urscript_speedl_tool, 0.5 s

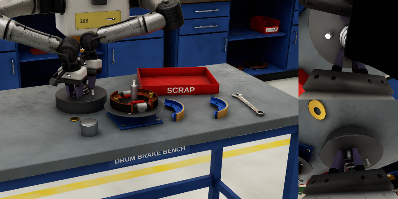R -266 616 1651, 6 98 16, -93 0 36, 25. L -233 615 1737, -6 98 -16, -94 0 35, 25. Base. Camera 682, 1 36 93, 100 -1 0

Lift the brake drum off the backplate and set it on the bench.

speedl(in_tool([-0.012, -0.015, -0.071, 0.00, 0.02, 0.13]), a=5) # right
rq_move(95) # right
speedl(in_tool([0.005, -0.019, -0.078, -0.01, -0.02, -0.06]), a=5) # left
rq_move(187) # left
set_base([0.000, 0.000, 0.000])
